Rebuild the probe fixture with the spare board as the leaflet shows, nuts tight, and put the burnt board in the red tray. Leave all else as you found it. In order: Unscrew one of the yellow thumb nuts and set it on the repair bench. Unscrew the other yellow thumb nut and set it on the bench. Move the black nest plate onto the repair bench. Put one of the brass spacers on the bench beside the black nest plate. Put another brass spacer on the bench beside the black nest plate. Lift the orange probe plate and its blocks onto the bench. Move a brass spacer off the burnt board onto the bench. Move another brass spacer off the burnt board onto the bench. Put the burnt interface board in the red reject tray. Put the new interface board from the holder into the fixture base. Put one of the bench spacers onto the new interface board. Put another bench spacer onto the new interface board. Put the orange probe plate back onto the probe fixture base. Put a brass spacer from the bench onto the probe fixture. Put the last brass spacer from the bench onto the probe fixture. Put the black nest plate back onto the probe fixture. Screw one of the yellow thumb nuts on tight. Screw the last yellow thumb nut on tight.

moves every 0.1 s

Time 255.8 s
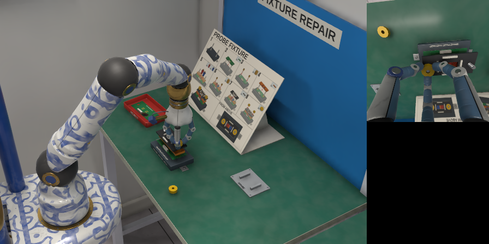C537 R499761572500600500508500600021t500481647i516509646m484509646e462661510

R500500500500557500500
R500500500499557500500e490496510
R500500500499557500500
R500500500500558500500
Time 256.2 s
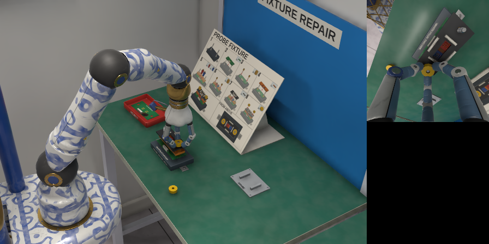C537 R499761572500600500581500558021t500481647i516509646m484509646e457659515

R500500500500557500500
R500500500499557500500
R500500500499557500500
R500500500500558500500e494498506
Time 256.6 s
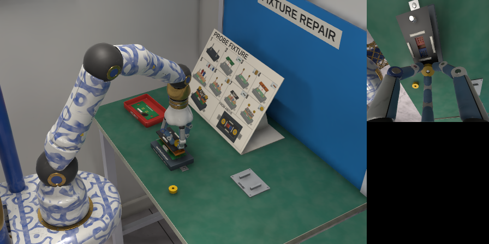C537 R499761572500600500594500465021t500481647i516509646m484509646e453657520

R500500500500557500500
R501500500499558500500
R501500500499557500500
R501500500499557500500
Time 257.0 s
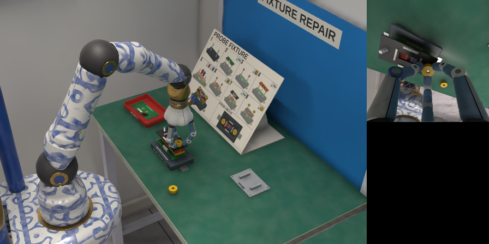C537 R499761572500600500534500406021t500481647i516509646m484508646e450656523

R500500500499558500500
R500500500499556499500i487491493m514493493
R500500499499547499500
R500500499500535500500e500500501
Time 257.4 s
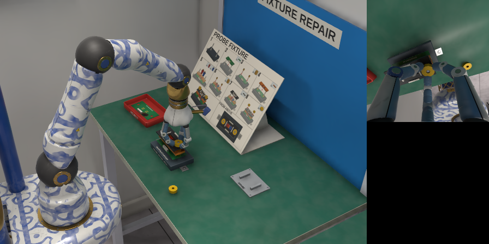C537 R499761572500600500456500410021t500481647i516509646m484509646e447656526

R501500499500519500500
R501500499500506500500
hold
hold
